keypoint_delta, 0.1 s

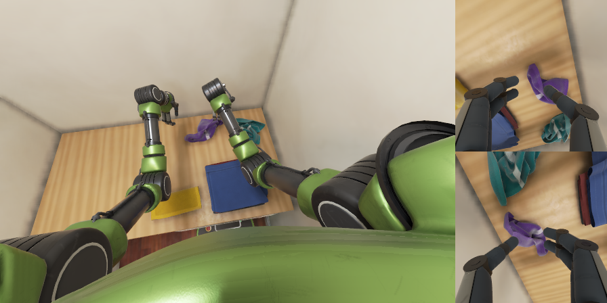R -51 700 561, -1 100 0, -5 0 -100, 40, tips 0 -29 146, 12 28 146, -12 28 147. L -280 700 530, 0 100 0, 31 0 95, 40, tips 0 29 145, 12 -28 147, -12 -28 147. Base. Head -12 64. Camera 1742, 0 90 43, 100 0 0

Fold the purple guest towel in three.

R499499498502500504501500495t500500500i500500500m500500500 L500499498501500504498500496t500500500i500500500m500500500 B519496495
